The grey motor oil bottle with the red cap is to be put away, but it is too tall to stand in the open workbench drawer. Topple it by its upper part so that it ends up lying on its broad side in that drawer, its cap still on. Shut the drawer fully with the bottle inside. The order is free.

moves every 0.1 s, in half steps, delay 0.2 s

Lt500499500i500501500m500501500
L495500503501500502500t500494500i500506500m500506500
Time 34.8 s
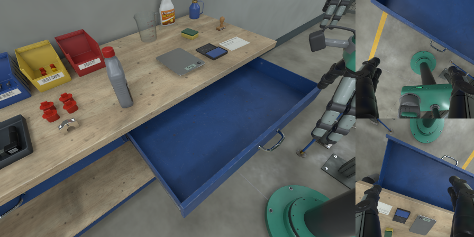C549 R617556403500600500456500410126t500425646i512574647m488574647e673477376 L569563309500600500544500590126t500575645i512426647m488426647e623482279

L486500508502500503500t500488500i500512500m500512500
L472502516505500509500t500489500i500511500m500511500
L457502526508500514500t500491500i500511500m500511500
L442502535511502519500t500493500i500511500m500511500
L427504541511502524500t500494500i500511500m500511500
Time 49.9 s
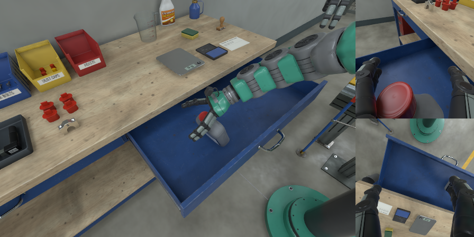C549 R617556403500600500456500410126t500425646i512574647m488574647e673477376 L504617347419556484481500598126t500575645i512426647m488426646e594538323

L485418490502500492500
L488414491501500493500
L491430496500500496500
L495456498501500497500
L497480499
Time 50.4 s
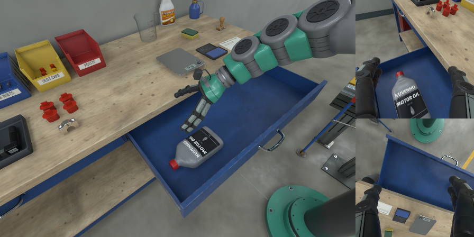C549 R617556403500600500456500410126t500425646i512574647m488574647e673477376 L499598344424564486482500598126t500575645i512426647m488426646e592527314

L499494498
hold
hold
L510506492499502498500
L522510481500506496500
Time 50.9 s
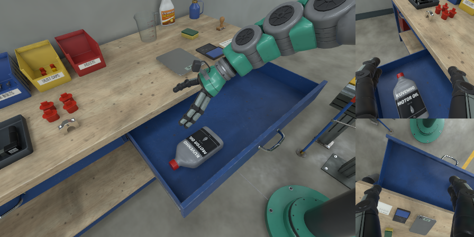C549 R617556403500600500456500410126t500425646i512574647m488574647e673477376 L498594344425565486482500598126t500575645i512426647m488426646e593524313

L537514468499514489500
L553520455497520483500
L569526443498524480500
L577532437498526476500
L580532435497528474500e511486380
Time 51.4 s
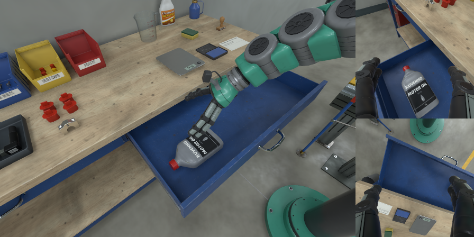C549 R617556403500600500456500410126t500425646i512574647m488574647e673477377 L508598335429570493494503600126t500575645i512426647m488426646e594520300

L582532434497530474500e512494381
L582532434497530474500e511506380
L582532434497528474500e512516379
L580534435496528472500e513522388
L579534436497528474500e517512403
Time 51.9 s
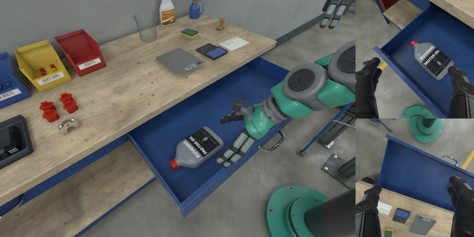C549 R617556403500600500456500410126t500425646i512574647m488574647e673477377 L531607318444583508521505598126t500575645i512426647m488426646e598517269

L571540442498526476500e514516419
L562552452497524479500e506522437
L542568465497516483500e490528466
L525584479499510489500e476532495
L510596492e463534523
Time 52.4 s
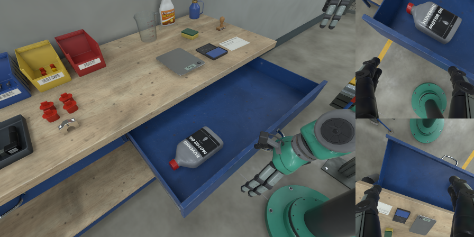C549 R617556403500600500456500410126t500425646i512574647m488574647e673477377 L550620303464592516544502590126t500575645i512426647m488426646e602521245

L497600502501502497500e455532546
L497594506
L498578505
L499554507
L498530505502500499500
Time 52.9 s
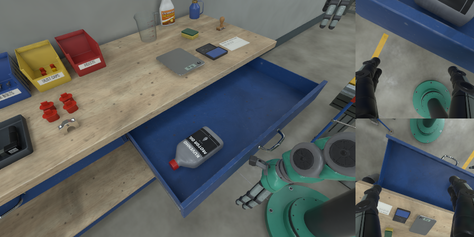C549 R617556403500600500456500410126t500425646i512574647m488574647e673477376 L552645302468593516547501588126t500575645i512426647m488426646e592530254

L499514503
hold
L500500500
hold
L498500501
L496500505
L491500509
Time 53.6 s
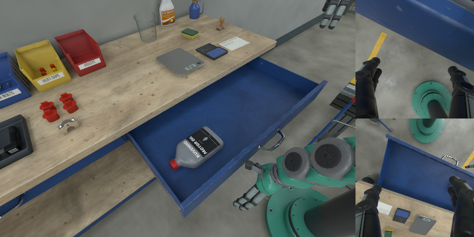C549 R617556403500600500456500410126t500425646i512574647m488574647e673477376 L552652303468593517547500588126t500575645i512426647m488426646e588535258

L485500518502500503500
L478500531503500505500
L466500546506500510500
L453500559508498518500
R500500500 L441500572511498524500t500502500
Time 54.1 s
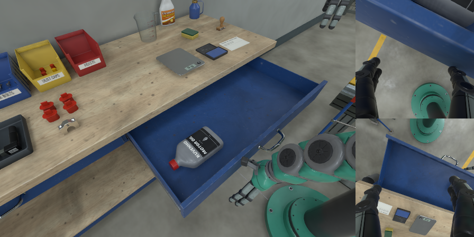C549 R617556403500600500456500410126t500425646i512574647m488574647e673477376 L549652307467593518547500588126t500574646i512426647m488426646e587535261

L435500580514498529500t500502500e485574502
L431500582515496531500t500503499e486572519
L434500583518496531500t500503499e485560538
L437500583518498531500e486556549
L437498583518500531500t500502499e486554556
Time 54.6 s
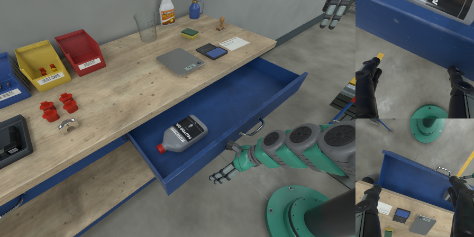C549 R617556403500600500456500410126t500425646i512574647m488574647e673477376 L533652326448581527547500588126t500575646i512426647m488426646e582550265

L434500583516500532500e487554567
L435500584516498532500e489550579
L437500583518498531500e490546593
L435500584518500531500e493550598
L436498586518500531500e501558600
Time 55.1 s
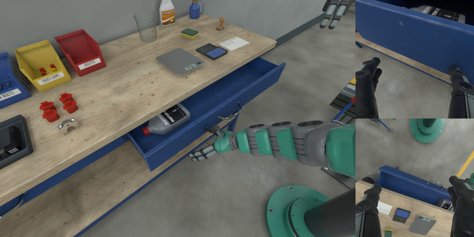C549 R617556403500600500456500410126t500425646i512574647m488574647e673477376 L515652349429559538547500588126t500576645i512426647m488426646e578563283

L437500583517498530500
L441502579513498527500
L444498572510498522500t500499500
L453496560509498516500t500498501
L464496550
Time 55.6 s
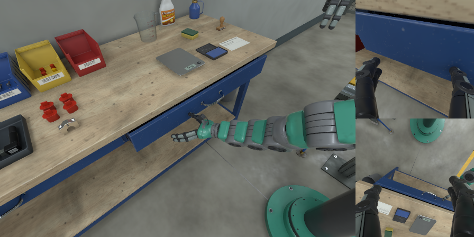C549 R617556403500600500456500410126t500425646i512574647m488574647e673477376 L498653371417533545548500588126t500577645i512426647m488426646e578579310

L475496537503496505500t500498501
L481496527t500498501
L488500516
L495500507
L497498504
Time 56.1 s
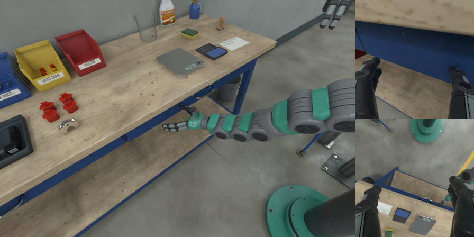C549 R617556403500600500456500410126t500425646i512574647m488574647e673477376 L488652383414524546547500588126t500575645i512426647m488426646e580586326

Lt500501500
hold
hold
Lt500501499
L503500494499500498500
